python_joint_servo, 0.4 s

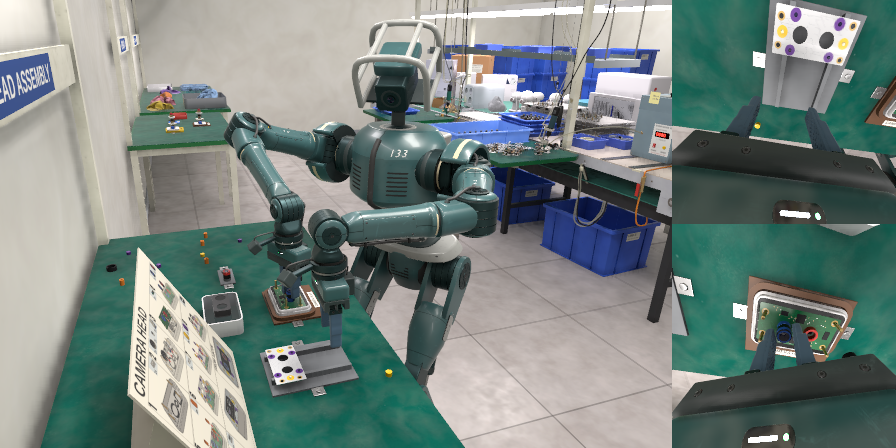R joints 111 12 -122 93 -69 63 79, 450 -28 852, 0 0 -100, -15 -99 0, 24. L joints 92 29 -92 67 -88 92 0, 578 197 895, -1 2 -100, -61 -79 -1, 63. Torso joints 315. Base. Camera 1231 717 1434, -74 -57 -36, -61 79 0
right.servo_j([1.932, 0.211, -2.126, 1.623, -1.198, 1.108, 1.372])
right.gripper.move(0.024)
left.servo_j([1.613, 0.502, -1.602, 1.165, -1.543, 1.597, 0.005])
left.gripper.move(0.063)
torso.move(0.315)
base.move(0.000, 0.000, 0.000)

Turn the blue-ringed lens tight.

right.servo_j([1.868, 0.241, -2.048, 1.620, -1.277, 1.175, 0.549])
left.servo_j([1.610, 0.502, -1.603, 1.165, -1.545, 1.594, 0.005])
torso.move(0.317)
